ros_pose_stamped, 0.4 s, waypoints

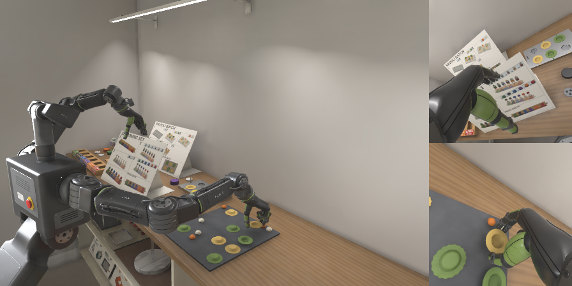R 493 -643 54, 1 1 -100, 89 -45 0, 51, tips 15 13 125, 24 79 125, 6 79 125, -10 41 63, -21 40 57. L 427 -13 317, 0 0 -100, -100 0 0, 96, tips 15 12 123, 21 -106 124, 4 -106 125, -13 -107 122, -28 -104 102. Base. Camera -457 -1135 645, 78 58 -25, 60 -80 3
right_pose: {position: {x: 0.4930, y: -0.6434, z: 0.0540}, orientation: {x: -0.852, y: -0.524, z: -0.005, w: 0.002}}
right_gripper: {position: 0.0507}
right_thumb: {thumb_x: 0.0153, thumb_y: 0.0135, thumb_z: 0.1246}
right_index: {index_x: 0.0241, index_y: 0.0792, index_z: 0.1253}
right_middle: {middle_x: 0.0059, middle_y: 0.0791, middle_z: 0.1250}
right_ring: {ring_x: -0.0095, ring_y: 0.0406, ring_z: 0.0630}
right_little: {little_x: -0.0211, little_y: 0.0396, little_z: 0.0567}
left_pose: {position: {x: 0.4269, y: -0.0127, z: 0.3171}, orientation: {x: 0.708, y: -0.707, z: -0.001, w: 0.001}}
left_gripper: {position: 0.0960}
left_thumb: {thumb_x: 0.0150, thumb_y: 0.0120, thumb_z: 0.1231}
left_index: {index_x: 0.0211, index_y: -0.1056, index_z: 0.1242}
left_middle: {middle_x: 0.0040, middle_y: -0.1062, middle_z: 0.1253}
left_ring: {ring_x: -0.0125, ring_y: -0.1069, ring_z: 0.1215}
left_little: {little_x: -0.0281, little_y: -0.1044, little_z: 0.1022}
base: {forward: 0.0000, left: 0.0000, turn_left: 0.000}

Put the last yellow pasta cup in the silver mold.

right_pose: {position: {x: 0.5209, y: -0.5678, z: 0.0765}, orientation: {x: -0.789, y: -0.614, z: -0.003, w: 0.001}}
right_gripper: {position: 0.0360}
right_thumb: {thumb_x: 0.0152, thumb_y: 0.0167, thumb_z: 0.1245}
right_index: {index_x: 0.0240, index_y: 0.0773, index_z: 0.1253}
right_middle: {middle_x: 0.0059, middle_y: 0.0779, middle_z: 0.1247}
right_ring: {ring_x: -0.0096, ring_y: 0.0407, ring_z: 0.0634}
right_little: {little_x: -0.0210, little_y: 0.0396, little_z: 0.0563}
left_pose: {position: {x: 0.4267, y: -0.0121, z: 0.3173}, orientation: {x: 0.708, y: -0.707, z: 0.000, w: 0.001}}
base: {forward: -0.0001, left: 0.0003, turn_left: 0.000}
